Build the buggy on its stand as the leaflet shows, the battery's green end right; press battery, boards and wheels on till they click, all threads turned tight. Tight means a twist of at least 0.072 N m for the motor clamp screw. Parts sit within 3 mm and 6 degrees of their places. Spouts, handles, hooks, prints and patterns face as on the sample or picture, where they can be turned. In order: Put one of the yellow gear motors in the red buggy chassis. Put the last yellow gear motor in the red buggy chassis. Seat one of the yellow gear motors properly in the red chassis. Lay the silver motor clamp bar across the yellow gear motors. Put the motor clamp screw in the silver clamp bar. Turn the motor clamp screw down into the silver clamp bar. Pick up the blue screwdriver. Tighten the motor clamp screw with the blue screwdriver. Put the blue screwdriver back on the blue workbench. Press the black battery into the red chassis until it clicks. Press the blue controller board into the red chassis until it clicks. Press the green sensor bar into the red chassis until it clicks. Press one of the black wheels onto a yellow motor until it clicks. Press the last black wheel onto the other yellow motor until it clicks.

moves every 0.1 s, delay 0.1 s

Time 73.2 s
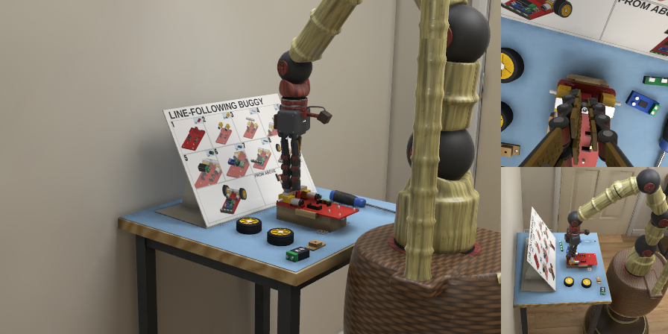C513 R526606664500600500553500585008e577466605

R504499502501560500500
R504499502501560500500
R504499501500560500500
R504499500500560500500
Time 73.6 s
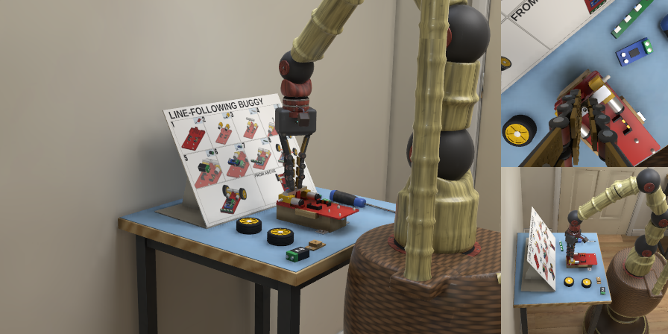C513 R527606665500600500599500511008e577466605

R504499499501560500500
R504499499501560500500
R504499498501560500500
R503499498500560499500
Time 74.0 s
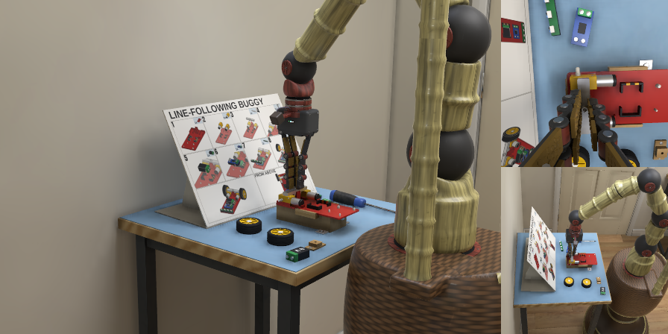C513 R528606664500600500571500429008e578466604

R503499497500560499500
R502499497500560500500
R501499497501560500500
R501499497500555500506
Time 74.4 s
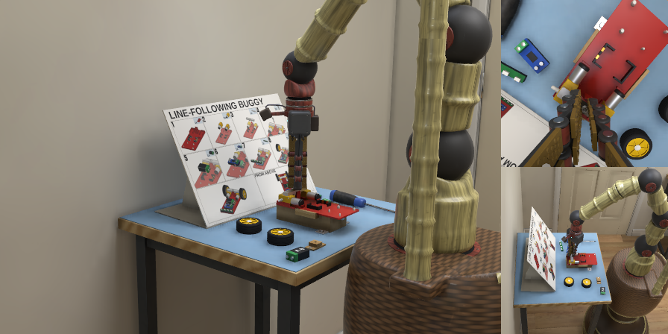C513 R529606663500600500489500401008e578466603

R501499498500535500500
hold
hold
hold
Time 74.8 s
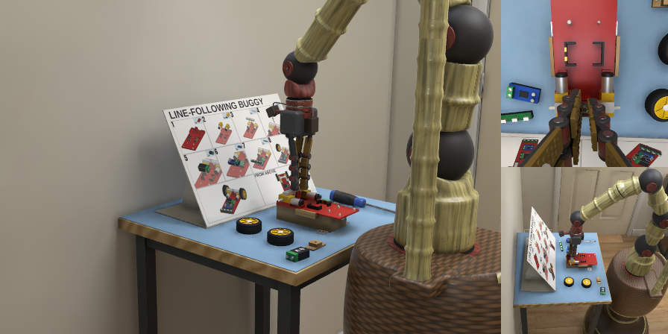C513 R529606662500600500439500420008e579466603

hold
R501499500500496500500
R501499501500475500500
R502499502500453500500
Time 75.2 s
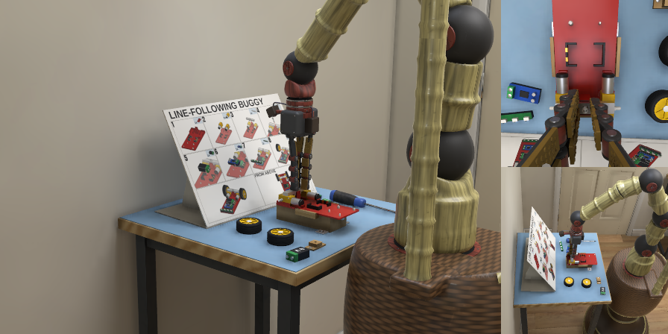C513 R529606662500600500441500419014e579466603

R502499503500442500500
R501499503500440500500
R500499503500440500500
R499499503500440500500
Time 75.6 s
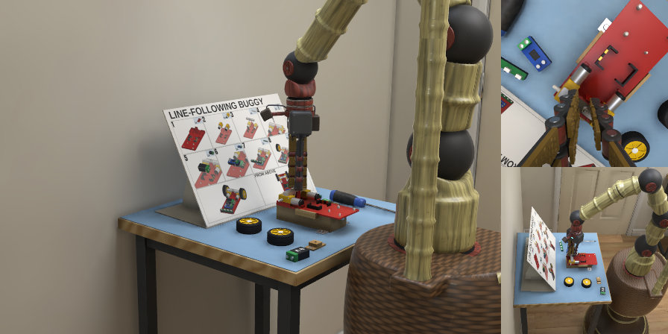C513 R529606664500600500516500401014e578466604

R499499502499440500500
R498499502499440500500
R498499501500440501500
R498499500500440501500
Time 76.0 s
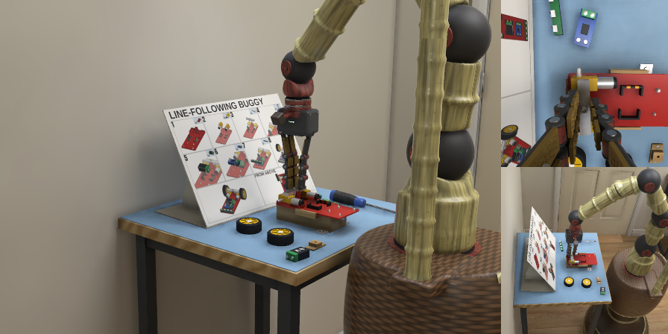C513 R528606665500600500587499451014e577466605

R498499499500440500500
R498499499500440500500
R498499499500440500500
R499499498500440500500
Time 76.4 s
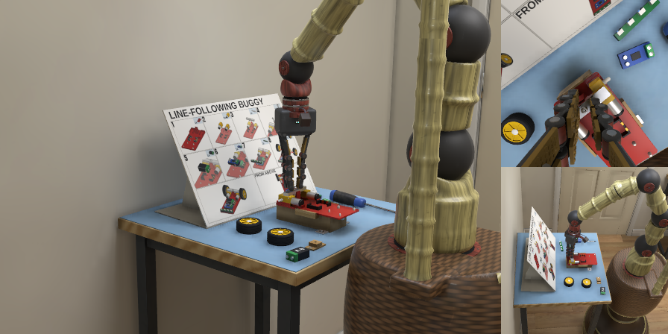C513 R527606665500600500593500537014e577467605

R499499497500440500500
R500499496499440500500
R500499496499440500500
R501499497500441501500
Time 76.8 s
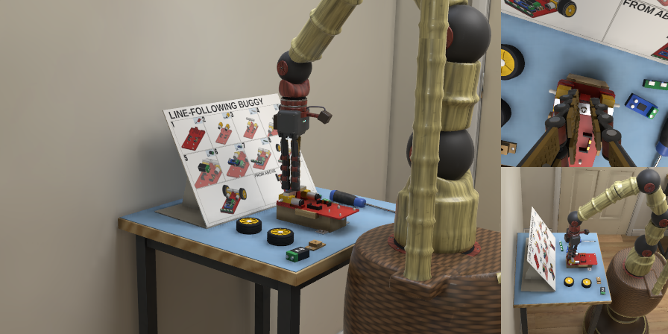C513 R526606664501600500529500596014e577467605

R502499497500441501500
R503499496500440500500
R503499497500440500500
R503499498500440500500
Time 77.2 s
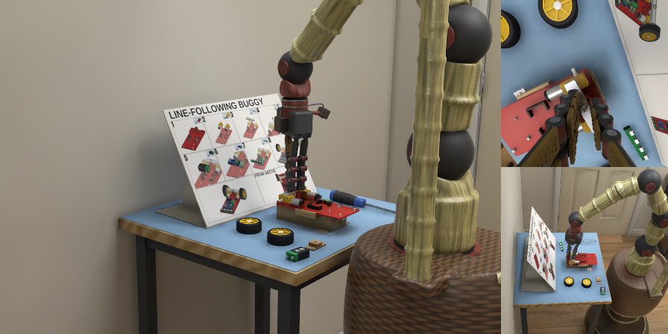C513 R526606663500600500453500588014e577466604

R504498499500440500500
R504499499500440500500
R504499500500440501500
R504499500500444501500
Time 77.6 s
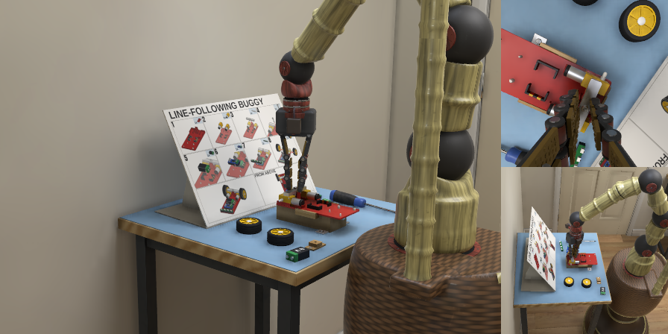C513 R527606662500600500400500507014e578466603

R503499500500465500500
R502499500500487500500
hold
hold
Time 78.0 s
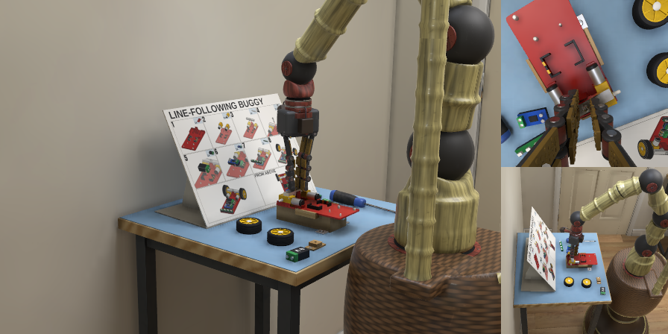C513 R528606662500600500411500455014e579466603

hold
hold
hold
R501499499
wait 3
R500501499
R500503499
R501499500
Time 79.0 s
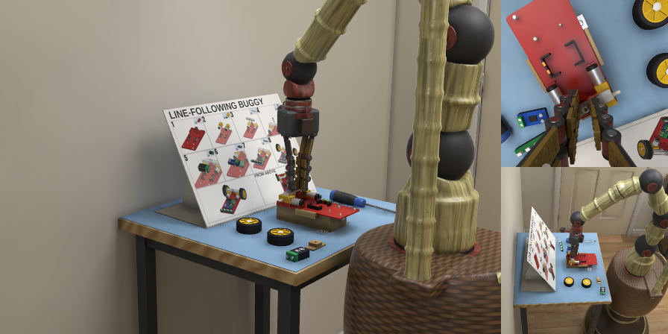C513 R528606662500600500411500455014e579466603

hold
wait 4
R501498499
R501498499500500500493
hold
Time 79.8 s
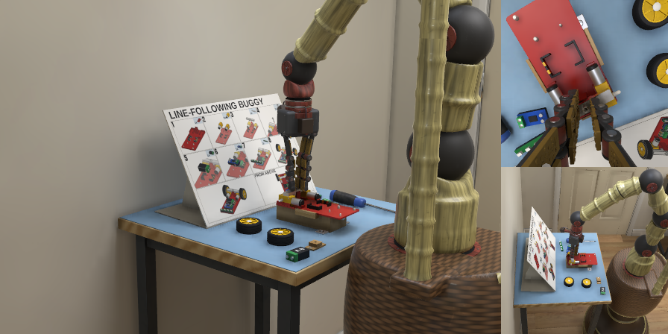C513 R528606662500600500411500455014e579466602

hold
hold
hold
hold
hold
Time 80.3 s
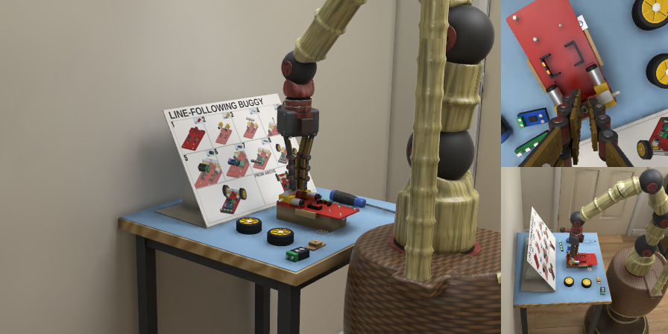C513 R528606662500600500411500455009e579466602

hold
R501498500500504500497
R500498499500524500500
R498498499500547500500
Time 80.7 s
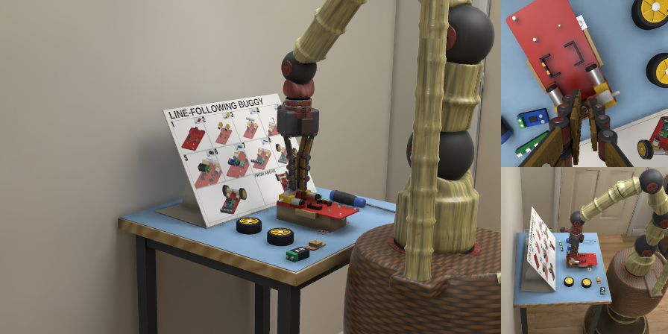C513 R528606662500600500410500457008e579466602

R497499499500558500500
R497499500500560500500
R498499501500560500500
R498499502500560500500
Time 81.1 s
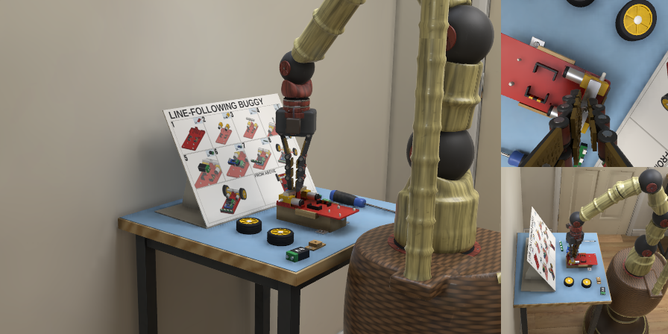C513 R527606661500600500406500533008e578466603

R499499502500560500500
R499499503500560500500
R500499503500560500500
R501499503500560500500
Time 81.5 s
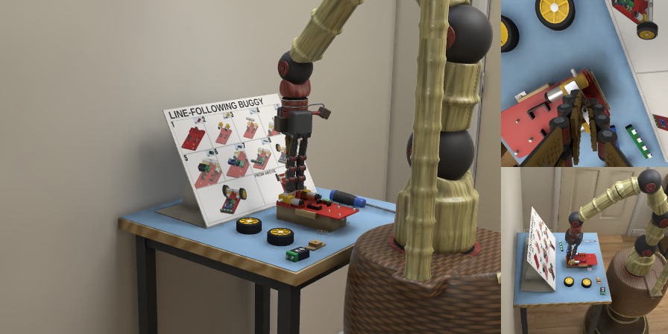C513 R526606662500600500467500594008e577466604

R502499503500560500500
R503499503500560500500
R503499502500560499500
R503499502500560499500
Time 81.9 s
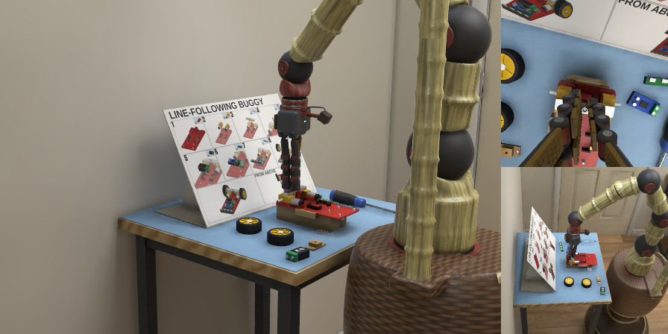C513 R526606664499600500553500585008e577467604

R504499501500559500500
R504499501501560500500
R504499500501560500500
R504499499500560500500
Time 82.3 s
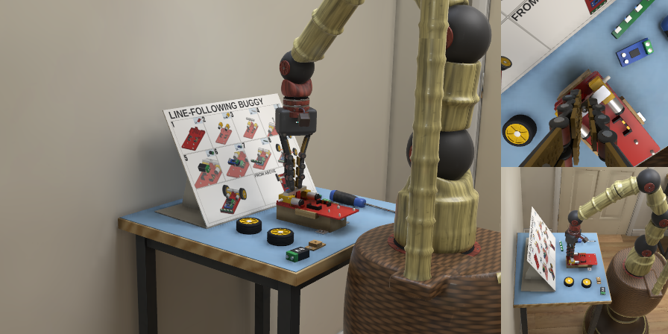C513 R527606665500600500599500511008e577467605

R504499498500560500500
R504499497500560500500
R503499497500560500500
R503499497500560500500
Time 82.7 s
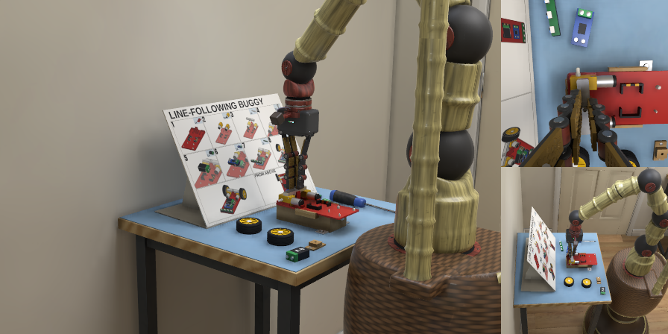C513 R529606664500600500571500429008e578466604

R502499497500560500500
R501499496500560499500
R500499496500560499500
R500499497500555500507
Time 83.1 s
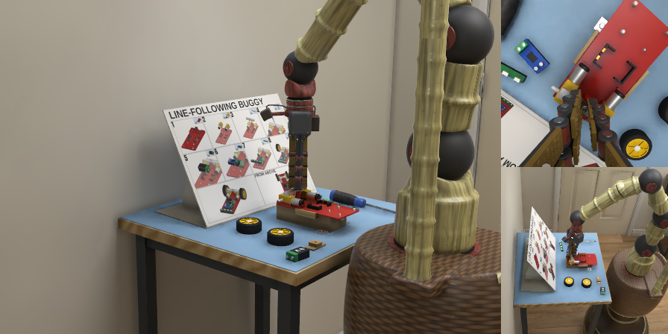C513 R529606663500600500489500401008e579466603

R500499498500535500500
R501499499500513500500
hold
hold
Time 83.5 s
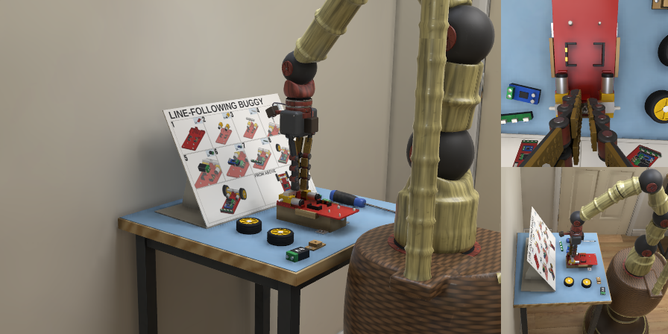C513 R529606662500600500439500420008e579466603

hold
R501499500500496500500
R501498501500475500500
R502498502500452500500
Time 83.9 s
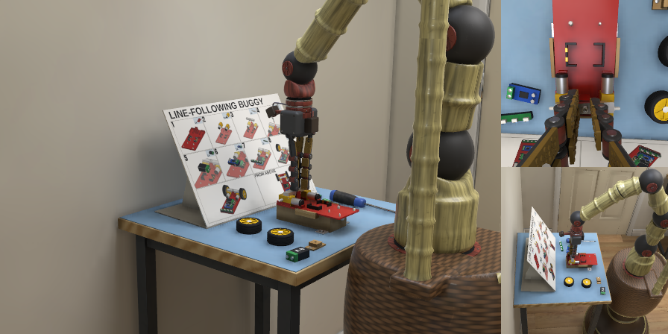C513 R529606662500600500441500419015e579466603

R502498503500442500500
R501498503500441501500
R500498503500440501500
R500498503500440500500
